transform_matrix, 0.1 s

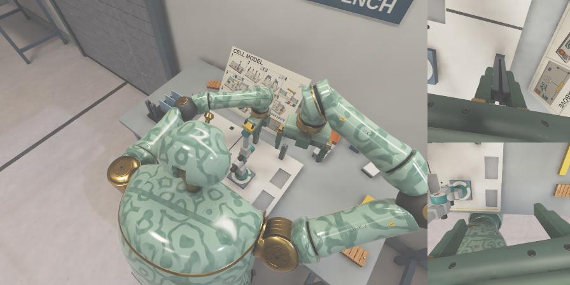R 365 -214 317, -1 0 -100, 0 -100 0, 110. L 563 -38 85, 0 1 -100, 96 -27 -1, 20. Base. Camera -62 -183 909, 49 29 -82, 43 -90 -7
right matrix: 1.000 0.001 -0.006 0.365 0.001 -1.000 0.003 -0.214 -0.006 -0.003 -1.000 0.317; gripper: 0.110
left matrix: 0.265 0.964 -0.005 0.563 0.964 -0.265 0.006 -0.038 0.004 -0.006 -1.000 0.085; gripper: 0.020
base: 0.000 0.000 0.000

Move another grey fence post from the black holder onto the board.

right matrix: 1.000 0.001 -0.005 0.365 0.001 -1.000 0.003 -0.214 -0.005 -0.003 -1.000 0.317
left matrix: 0.265 0.964 -0.005 0.564 0.964 -0.265 0.006 -0.038 0.004 -0.006 -1.000 0.083; gripper: 0.014
